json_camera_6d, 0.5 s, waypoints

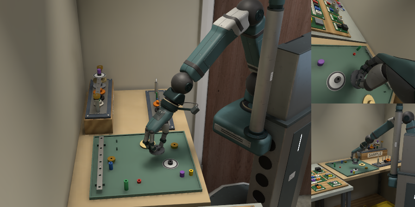R 5 149 1302, 0 87 49, -82 28 -50, 16, tips 15 31 124, 24 61 125, 7 62 126. Base. Camera 1641, 0 -87 -49
{"arm": {"position": [0.005, 0.149, 1.302], "rotation": [0.572, 0.404, -0.714, -0.820, 0.279, -0.499], "gripper": 0.016, "thumb": [0.015, 0.031, 0.124], "index": [0.024, 0.061, 0.125], "middle": [0.007, 0.062, 0.126]}, "base": [0.000, 0.000, 0.000]}

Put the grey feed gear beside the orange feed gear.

{"arm": {"position": [-0.035, 0.033, 1.453], "rotation": [0.237, 0.481, -0.844, -0.971, 0.116, -0.207], "gripper": 0.001, "thumb": [0.016, 0.041, 0.121], "index": [0.023, 0.056, 0.124], "middle": [0.007, 0.057, 0.124]}, "base": [0.000, 0.000, 0.000]}
